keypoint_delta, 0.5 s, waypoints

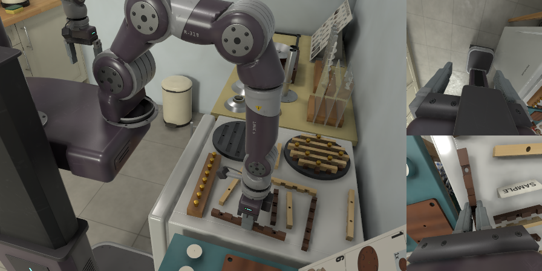R 138 665 487, 0 100 0, 37 0 93, 13. L -395 473 1005, 0 100 0, 96 0 -27, 94. Base. Camera 704, 2 62 79, 100 -3 0

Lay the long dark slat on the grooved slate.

R502465555505500513503500485 L500500500500500500500500500 B500500500
